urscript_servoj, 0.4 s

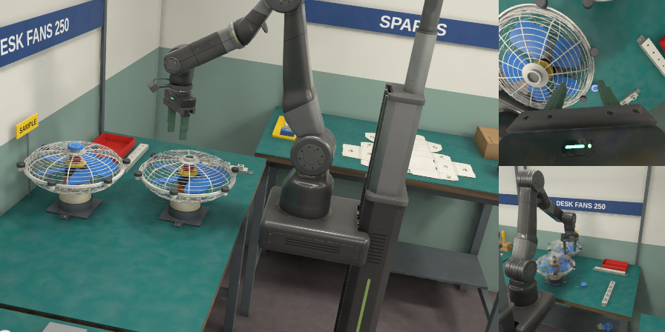R joints 3 25 97 1 58 -48, 471 -87 226, 1 1 -100, 71 -71 0, 60. Torso joints 491. Base. Camera 60 1593 865, 10 -92 -39, -98 -15 12
servoj([0.0556, 0.4326, 1.6959, 0.0087, 1.0069, -0.8429])
rq_move(116)
set_torso([0.491])
set_base([0.000, 0.000, 0.0000])

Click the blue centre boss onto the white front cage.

servoj([0.2768, 0.4251, 1.7191, 0.0033, 0.9905, -1.2099])
set_base([0.000, 0.000, -0.0001])
